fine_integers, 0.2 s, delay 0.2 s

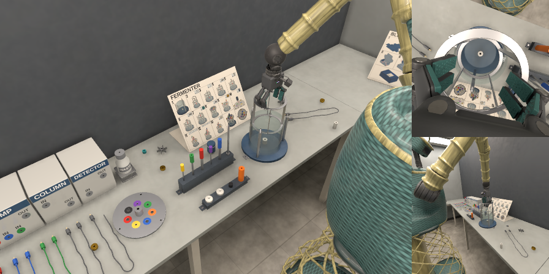R 622 -157 273, -2 0 -100, 7 100 0, 100. Base. Camera -48 782 1112, 56 -47 -68, -66 -75 -3
62179,-15711,27308,-1073,-31223,18,10012,0,0,0

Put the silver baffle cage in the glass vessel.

62213,-15670,21440,-1069,-31219,32,10136,2,0,-3
